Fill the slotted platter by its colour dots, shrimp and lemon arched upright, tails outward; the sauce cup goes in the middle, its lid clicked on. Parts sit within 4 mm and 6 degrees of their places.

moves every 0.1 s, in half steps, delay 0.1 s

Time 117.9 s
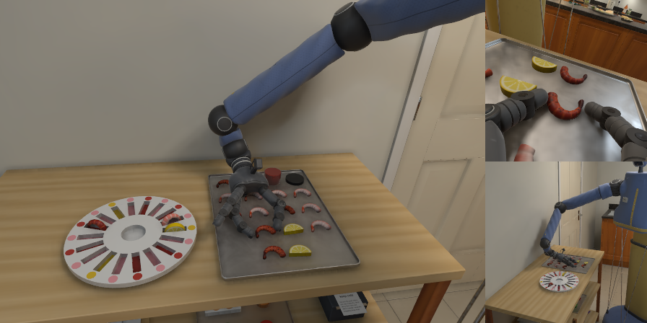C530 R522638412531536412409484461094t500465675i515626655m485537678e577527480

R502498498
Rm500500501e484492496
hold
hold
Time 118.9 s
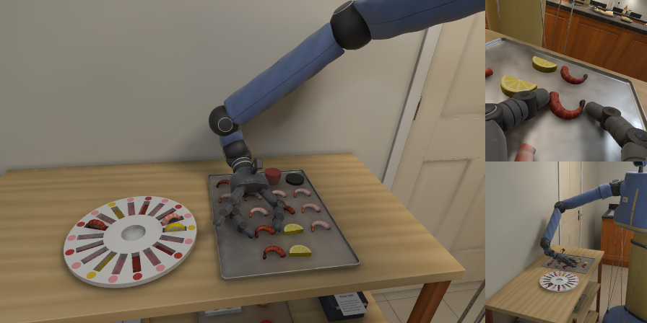C530 R522638412531535412409483461092t500467676i515626655m485537678e577526481

Rt500506500
Rt500506500
Rt500507499
Rt500508498
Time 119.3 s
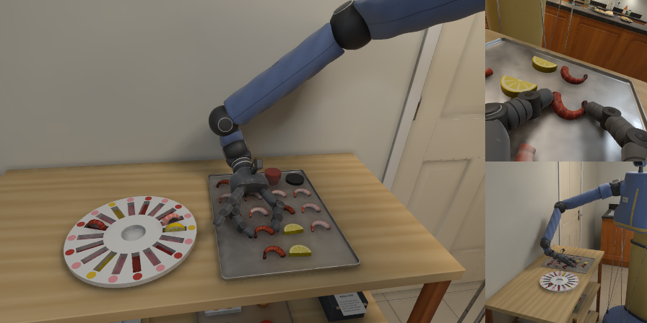C530 R522638412531535412409483461087t500472677i515626655m485538678e577526481

Rt500509498
Rt500509498
Rt500508498
Rt500508497
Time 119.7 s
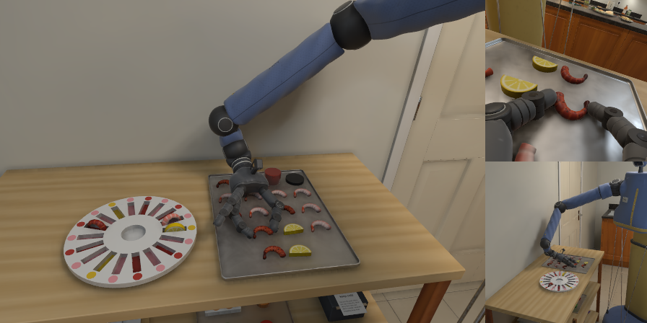C530 R522638412531535412409483461084t500477676i515626655m485541678e577526481

Rt500508497
R500496496t500508498
R500492496e488490498
R498484496502496500500m500494499e476474498
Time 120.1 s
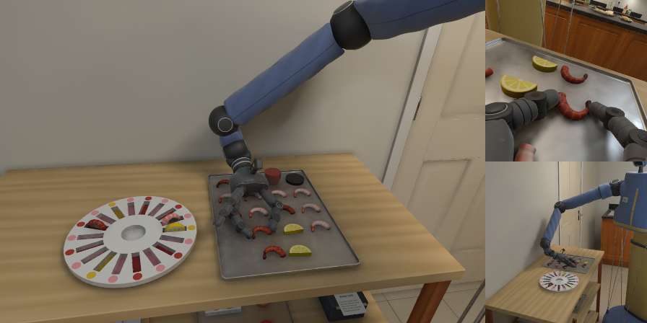C530 R522638412531536412409484461082t500480675i515626655m485543679e577526481

R494468498504488502500e452450493
R484456496508478506500e420430483
R476458496512466508500e385416459
R472466496514458510500e361418436
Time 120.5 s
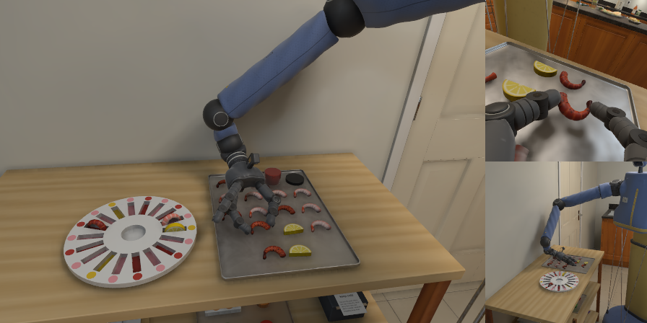C530 R520632412540540417415483451081t500482675i515626655m485544679e563512478

R468468498514454510500e361420416
R466472500514452512500e365426406
R464476500514446516500e371432396
R464478500516442518500e387446399
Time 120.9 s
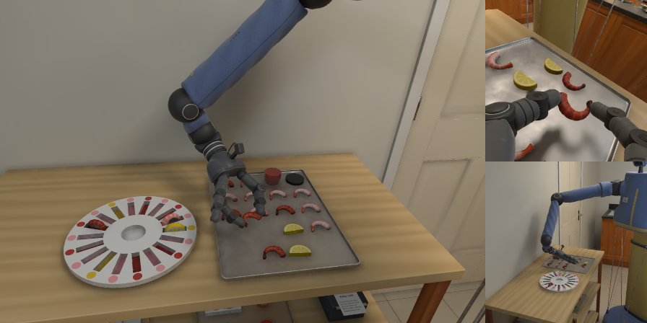C530 R513627413560551439437482424081t500482675i515626655m485544679e537496462

R460478497516436520500e401448395
R454482495512424526500
R444484495510410532500e415430393
R440486497506402538500
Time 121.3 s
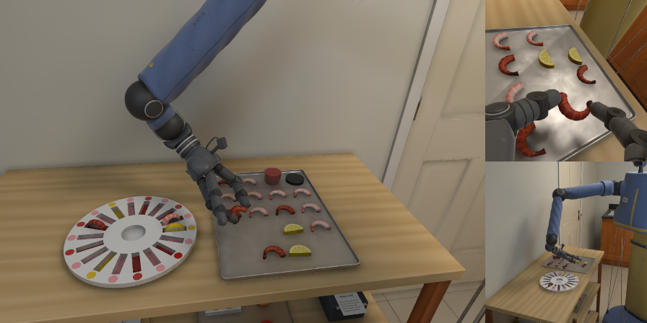C530 R505624414570565471477483404081t500482675i515626655m485544679e523486447

R442490499499400540500
R442488503492402538500
R444492503484402536500e508450508
R444492505478402534500e537482558
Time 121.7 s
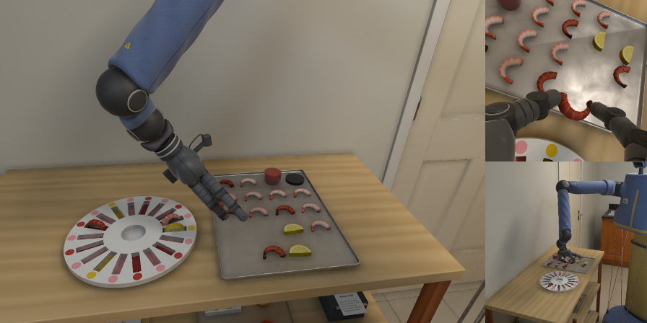C530 R492622416553583517551486415081t500482675i515626655m485544679e514468433

R442494509472404530500e551484575
R444496509468406524500e551476567
R444492507466410518500
R446494505466414510500
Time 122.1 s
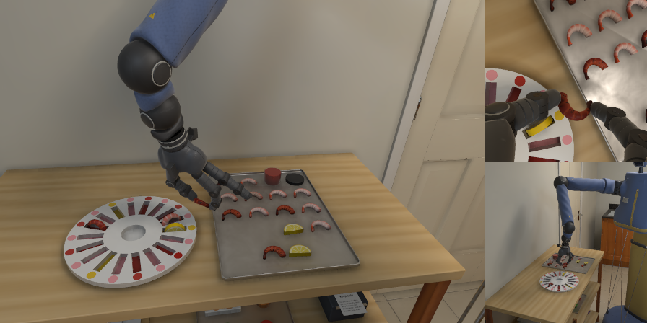C530 R477621419515596523598490481081t500482675i515626655m485544679e525460448

R448498507466416506500
R448502509466418500500e522496524
R446508511468418496500e500508502
R444514509468418492500e478516478
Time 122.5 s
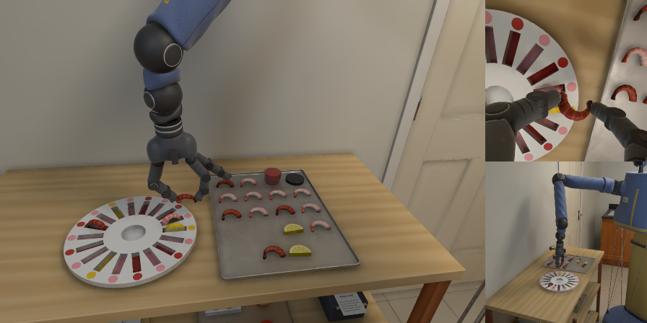C530 R467622421505600507593493536081t500482675i515626655m485544679e529458453

R446522507470422488500
R450522505476430486500
R466516502484452490500e461544455
R484510500492474494500e482546484
